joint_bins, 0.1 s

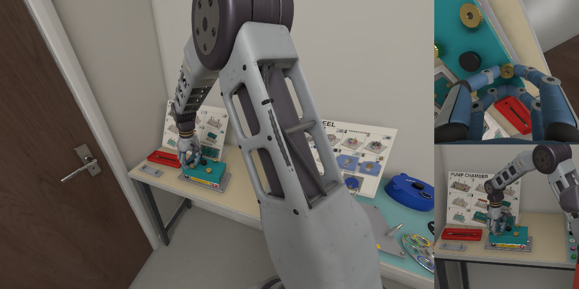R joints -12 32 100 0 48 -99, 837 115 97, 1 0 -100, -35 94 0, 17, tips 18 -16 146, 18 18 146, -18 5 142, -18 -4 142. Torso joints 410. Base. Head -18 33. Camera 297 162 541, 80 -26 -54, -31 -95 0

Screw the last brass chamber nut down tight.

128 128 128 128 128 128 9 128 113 135 128 150 138 128 144 138 128 112 138 128 128 128 128 128 128
